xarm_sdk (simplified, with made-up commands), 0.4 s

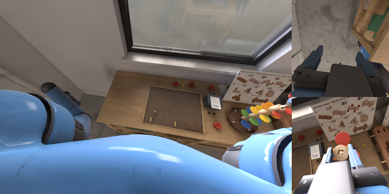R 443 -773 1170, 66 -8 -74, -13 -99 0, 42. L 341 659 917, 0 0 -100, 0 -100 0, 94. Base. Camera 94 10 1650, 47 7 -88, 15 -99 0
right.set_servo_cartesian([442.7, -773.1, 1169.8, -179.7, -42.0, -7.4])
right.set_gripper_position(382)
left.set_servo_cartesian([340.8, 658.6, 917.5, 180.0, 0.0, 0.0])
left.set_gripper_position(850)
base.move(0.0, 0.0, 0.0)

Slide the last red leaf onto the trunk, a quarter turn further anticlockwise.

right.set_servo_cartesian([441.8, -772.6, 1139.7, -179.5, -42.0, -7.5])
right.set_gripper_position(294)
left.set_servo_cartesian([340.9, 658.7, 917.4, 180.0, 0.0, 0.0])
